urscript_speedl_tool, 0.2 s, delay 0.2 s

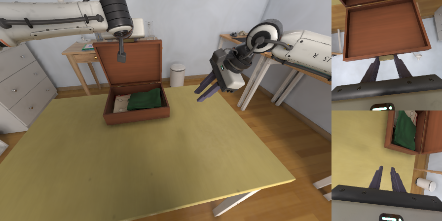R 137 291 417, -35 87 34, -16 -41 90, 28. L -159 122 592, -18 35 92, -98 0 -19, 50. Base. Head 0 42. Camera 431, 0 67 74, 100 0 0

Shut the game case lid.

speedl(in_tool([0.000, 0.000, 0.000, 0.00, 0.00, 0.00]), a=5) # right
rq_move(200) # right
speedl(in_tool([0.048, -0.003, -0.067, -0.03, -0.06, -0.02]), a=5) # left
rq_move(176) # left
set_base([0.000, 0.000, 0.00])
set_head([0.00, 0.00])
